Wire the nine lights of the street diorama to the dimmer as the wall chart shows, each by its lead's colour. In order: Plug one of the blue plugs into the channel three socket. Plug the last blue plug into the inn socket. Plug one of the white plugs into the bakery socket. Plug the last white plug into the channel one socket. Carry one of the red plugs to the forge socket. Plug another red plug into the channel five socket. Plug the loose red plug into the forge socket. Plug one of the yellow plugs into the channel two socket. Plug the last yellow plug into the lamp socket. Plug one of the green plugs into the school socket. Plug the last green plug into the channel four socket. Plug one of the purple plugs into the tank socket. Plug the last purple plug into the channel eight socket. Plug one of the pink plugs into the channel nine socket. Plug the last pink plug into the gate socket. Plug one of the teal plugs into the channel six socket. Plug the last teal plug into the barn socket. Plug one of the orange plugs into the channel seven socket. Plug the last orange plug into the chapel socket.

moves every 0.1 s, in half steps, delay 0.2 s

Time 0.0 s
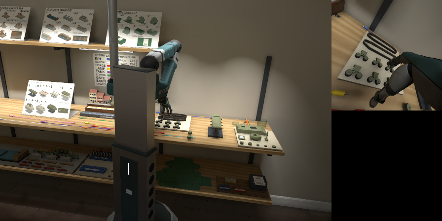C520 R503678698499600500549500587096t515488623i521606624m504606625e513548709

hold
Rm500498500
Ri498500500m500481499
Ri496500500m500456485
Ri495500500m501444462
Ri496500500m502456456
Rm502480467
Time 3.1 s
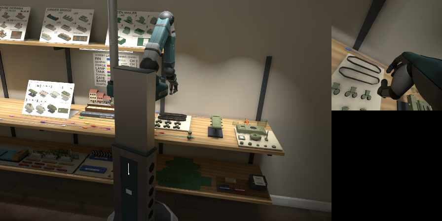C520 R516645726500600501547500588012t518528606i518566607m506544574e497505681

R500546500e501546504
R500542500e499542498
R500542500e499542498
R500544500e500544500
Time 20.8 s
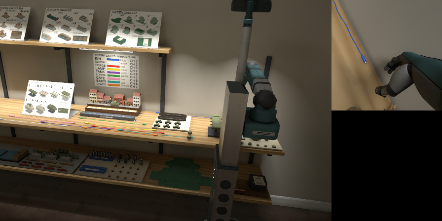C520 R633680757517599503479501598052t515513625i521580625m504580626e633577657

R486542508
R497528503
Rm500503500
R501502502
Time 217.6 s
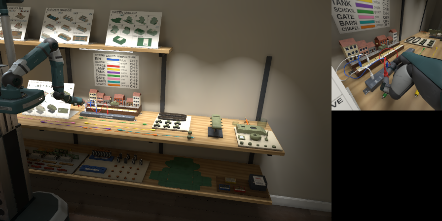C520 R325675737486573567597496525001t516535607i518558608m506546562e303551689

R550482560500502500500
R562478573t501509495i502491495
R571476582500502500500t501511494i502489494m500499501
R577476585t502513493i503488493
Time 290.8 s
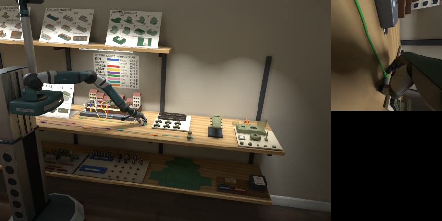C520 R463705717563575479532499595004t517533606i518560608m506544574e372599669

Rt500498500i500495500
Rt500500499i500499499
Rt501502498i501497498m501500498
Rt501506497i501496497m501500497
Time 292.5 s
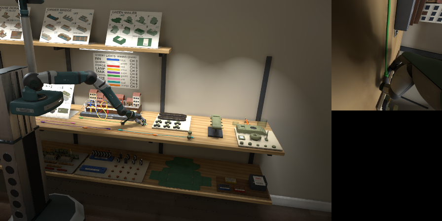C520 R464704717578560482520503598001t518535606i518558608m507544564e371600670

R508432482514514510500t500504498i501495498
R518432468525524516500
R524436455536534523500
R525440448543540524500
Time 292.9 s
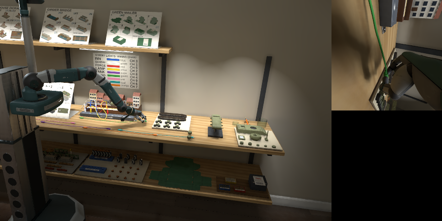C520 R465693715574565481527497596002t518534606i518557608m507545563e372587667

R527442445545542524500
R527444445545540524500
R525446442545542524500
R523450442544542522500
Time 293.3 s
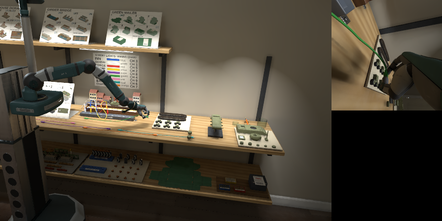C520 R469681704556582486556475579002t518534606i519557608m507545563e373577660

R521452441546542521500
R521454441546542519500
R520454439546542519500
R517454442547542519500
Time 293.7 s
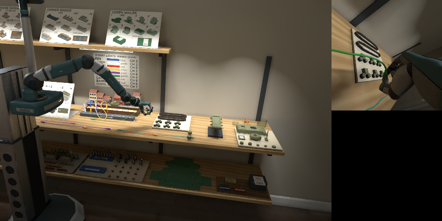C520 R473671693540592501581465548002t518534606i519557608m507545563e373568653

R514454446547542517500
R509456454549540516500
R503458467549540516500
R496460489551538517500
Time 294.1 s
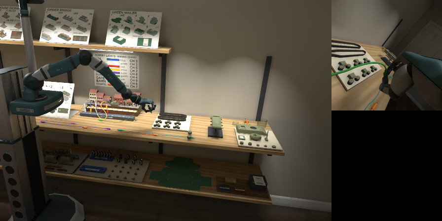C520 R476661682531592523594466508002t518534606i519557608m507545563e371561646

R484462514551534517500
R467472555547524517500
R452480590542514514500
R442494609529502510500i501495497
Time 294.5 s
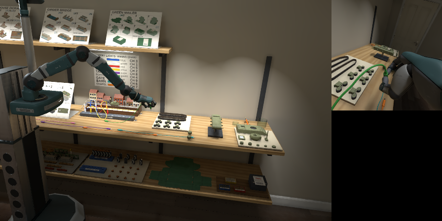C520 R474652683529582549595482473002t518534606i519557608m507545563e368555646

R437504617517492506500
R432510617510486505500t500505498i501494497
R428512616505482502500i501495497
R425514613503480501500t500504498
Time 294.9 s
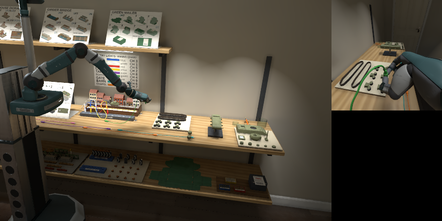C520 R459652710523573564596495472002t518534606i519557608m507545563e363554656

R422516612501478502500
R416518608500478500500
R411518604500478500500
R407520601500478500500
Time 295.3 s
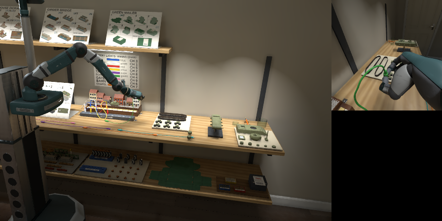C520 R445654730513573567599496485002t518534606i519557608m507545563e358555666

R405520599500478500500t500504499
R403522594500478500500t500505498i501494496
R399524589500478500500i501495497
R395528586501478502500
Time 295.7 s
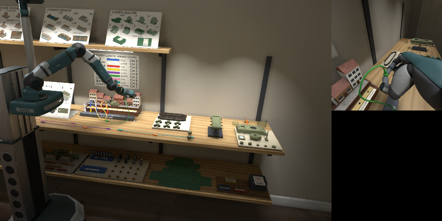C520 R425659751503573568600496501002t518534606i519557608m507545563e352557676

R398534581501480502500t500504498
R409554572502482499500
R429572563502486499500
R458584543500490500500
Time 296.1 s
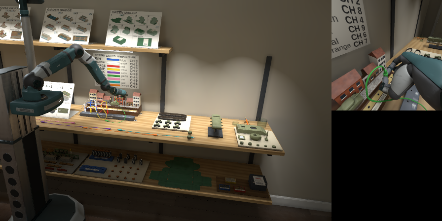C520 R404666768492573568599496516002t518534606i519557608m507545563e346563686

R482584526t501506498i501494497
R495568510t501507497i501493496
R501546502t501508497i501492495
R501524497t500506497i501493496
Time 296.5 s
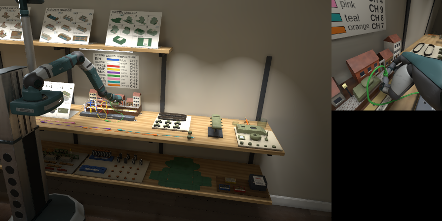C520 R396683777488573567597496522002t518534606i519557608m507545563e346577692

Rt500504498i501495497
hold
hold
R500500500
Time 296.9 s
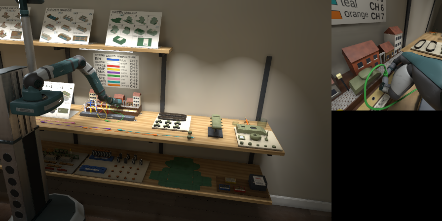C520 R396688777488573567597496522002t518534606i519557608m507545563e347580693

hold
hold
hold
hold
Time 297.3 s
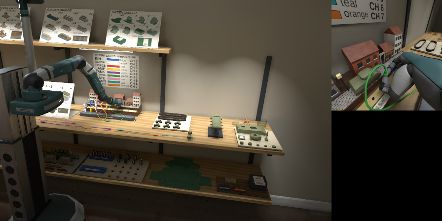C520 R397688777488573567597496522002t518534606i519557608m507545563e347580693

hold
hold
R500502500497498499500
R500504500497498497500
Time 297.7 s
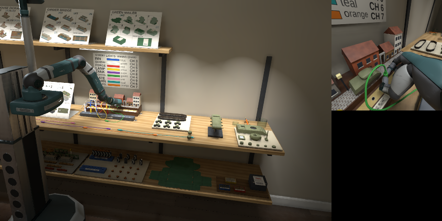C520 R397688777488573567597496522002t518534606i519557608m507545563e347580693

R500504500496496495500t500503499
R502504499493494494500i500496498
R502506499494496496500m500500501
R500506500497496497500
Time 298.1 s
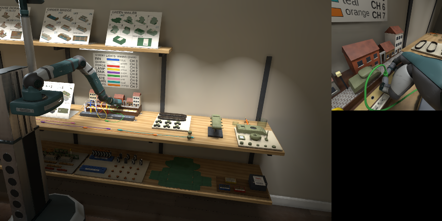C520 R397689777488575565597494525002t518534606i519557608m507545563e347580693

hold
hold
hold
R499504498
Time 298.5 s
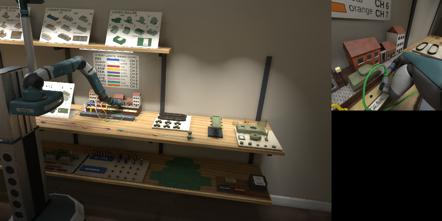C520 R397690777488577563596492527002t518534606i518557608m507545564e347581693

R499508498
R499508498
R499508498
hold
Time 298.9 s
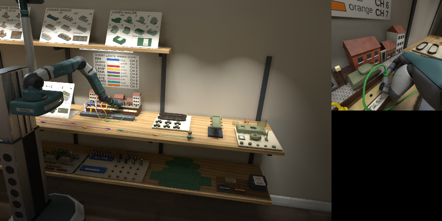C520 R397691776488577563596493527002t518534606i518557608m507545564e347582693

hold
Ri501495497
hold
Rt500505498i501494497
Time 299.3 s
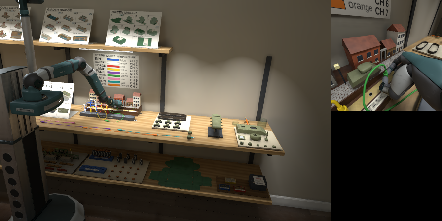C520 R397692776488577563596492527002t518534606i518557608m507545564e347582693

Rt501509496i502491495
R500502500
R500504500t501511495i502489494
R500506500t500509496i501491495m500500499
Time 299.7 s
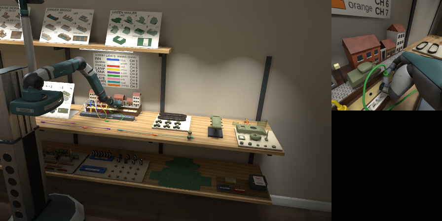C520 R397692776488577563596492527002t518534606i519557608m507545564e347582693

R500508500t501511495i502489494
R499510498t501513493i503488492
R499512498t501515492i503486491
R500514500t501516491i503485490
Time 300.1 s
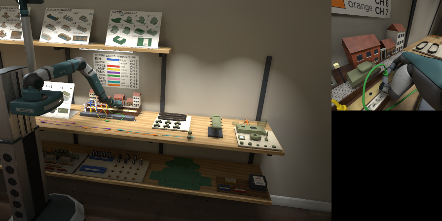C520 R397692776489577563596492527002t518534606i519557608m507545563e347583694

R500514500498500501500t501518490i504483489
R500516500
R500516500
R499518498
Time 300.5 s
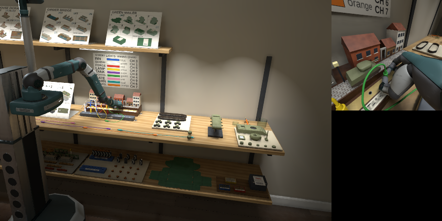C520 R397693776489577563596492527002t519534606i519557607m507545563e347584694

R499520498
R499522498
hold
hold
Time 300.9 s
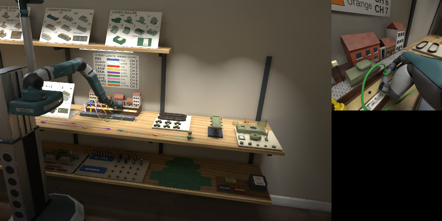C520 R397694776489577563596492527001t519534606i519557607m507545563e348585694

hold
hold
R497504499
R497498499t500514493i503487493
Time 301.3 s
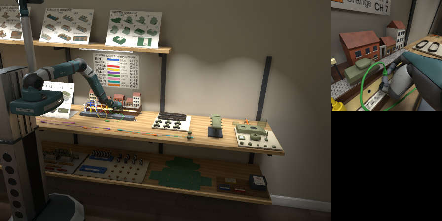C520 R397694776489577563596492527001t519534606i519557607m507545563e348585694

Rt500505498i501495498
Rt500498500i500501500
Rt501496499i500503499
R498500501t500494500i499505499
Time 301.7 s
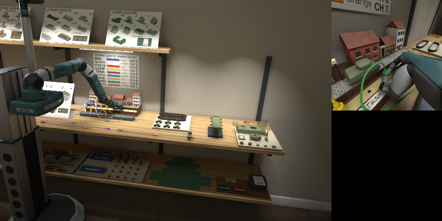C520 R397694776488577563596493527001t518535607i518557608m507545563e348584694

Rt500492501i499509499m500499505
Rt499496500i499507500m500499506
Rt499498500m500500507
R501498497i500501501m500500506
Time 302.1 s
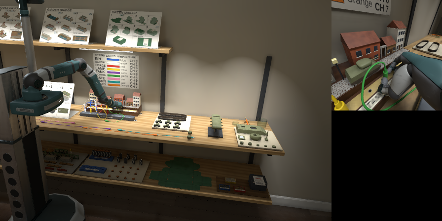C520 R396694776488577563596493527011t519528607i518564607m507544565e347584694

R503490486500502500500m500500505
R505478475500504500500m500499504
R506452476
R504428483
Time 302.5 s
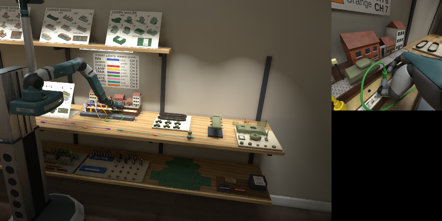C520 R397693774489577563596493526012t518528606i518566608m507544572e348581693

R500404489
R493390486500500500500
R475394467
R458412443
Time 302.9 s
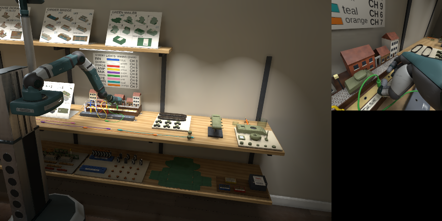C520 R397673770490577563597492525012t518528606i518566608m507543574e345564687

R449438432
R449462432500500500500
R457478441
R466486455
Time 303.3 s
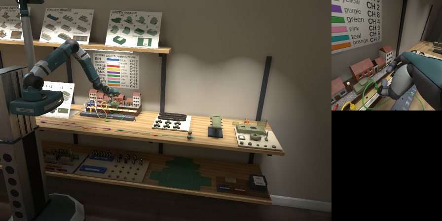C520 R389660758491577563597492524012t518528606i518566608m507543574e339547679

R478494476499500503500
R491498493
hold
R501500502500500500500
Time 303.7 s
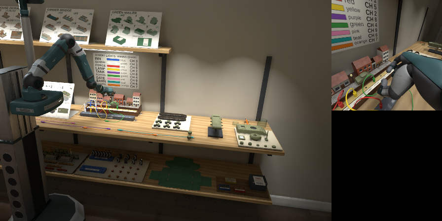C520 R383657750490577563597492524012t518528606i518566608m507543574e337542676

R500500500501500502500
R499504496499506509500
R500510494497512520500
R502516493494518530500
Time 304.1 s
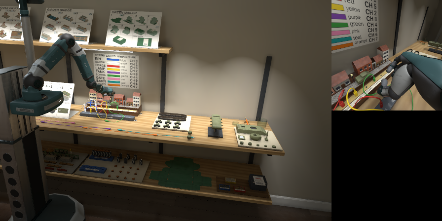C520 R383657750490577563597494523012t518528606i518566608m507543574e337542676

R503518490492522537500
R501522487490528542500
R501524485487534545500
R501526485485536546500
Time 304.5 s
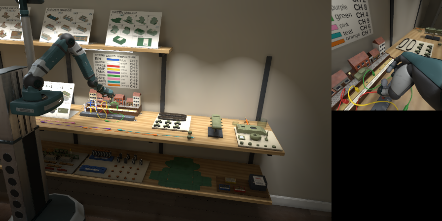C520 R383661749481576562598518509012t518528606i518566608m507543574e337542675

R501526487483540545500
R501526485482540543500
R501524485480542539500
R501524485478542538500
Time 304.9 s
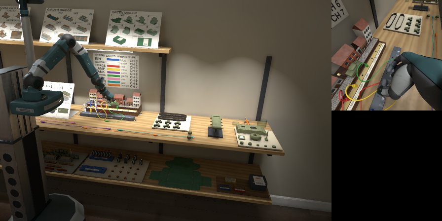C520 R382667745472574561582551475012t518528606i518566608m507543574e338544676

R499526485475544535500
R499526485474544533500
R497526486471544530500
R498524488470546528500
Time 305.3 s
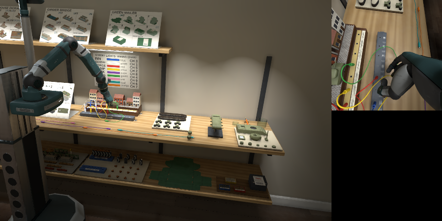C520 R382672743471576558557562446012t518528606i518566608m507543574e341550680

R496526489467546525500
R496526489465544521500
R496528489462544518500
R497528491459544517500
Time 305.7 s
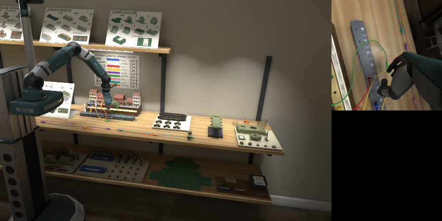C520 R382678740474583549522554419012t518528606i518566608m507543574e345560685

R497530491458542513500
R495532491457540510500
R495534491456536508500
R498540494462530506500
